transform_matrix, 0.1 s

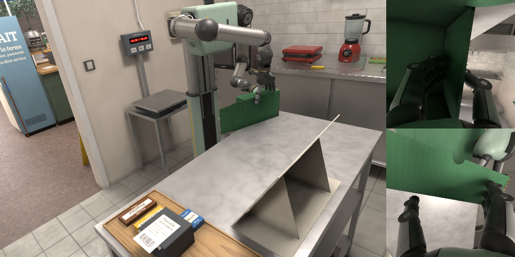R 455 23 1020, -19 18 -97, -24 95 22, 126, tips 0 -76 145, 23 74 146, 0 74 147, -23 74 146. L 437 134 946, 97 9 -25, -9 100 0, 15, tips 0 16 145, 23 -15 147, 0 -16 146, -23 -18 146. Base. Camera 1393 -991 1516, -78 45 -44, 55 83 -11
right matrix: -0.954 -0.235 -0.186 0.455 -0.269 0.946 0.181 0.023 0.133 0.223 -0.966 1.020; gripper: 0.126; thumb: 0.000 -0.076 0.145; index: 0.023 0.074 0.146; middle: 0.000 0.074 0.147; ring: -0.023 0.074 0.146
left matrix: -0.245 -0.090 0.965 0.437 -0.022 0.996 0.088 0.134 -0.969 0.000 -0.246 0.946; gripper: 0.015; thumb: 0.000 0.016 0.145; index: 0.023 -0.015 0.147; middle: 0.000 -0.016 0.146; ring: -0.023 -0.018 0.146
base: 0.000 0.000 0.000

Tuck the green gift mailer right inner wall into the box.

right matrix: -0.952 -0.238 -0.192 0.453 -0.265 0.955 0.132 0.021 0.152 0.176 -0.973 1.012; thumb: 0.000 -0.075 0.145; index: 0.023 0.073 0.146; middle: 0.000 0.072 0.147; ring: -0.023 0.054 0.152
left matrix: -0.246 -0.095 0.965 0.438 -0.023 0.996 0.092 0.134 -0.969 0.000 -0.247 0.946; thumb: 0.000 0.015 0.145; middle: 0.000 -0.017 0.146; ring: -0.023 -0.019 0.146
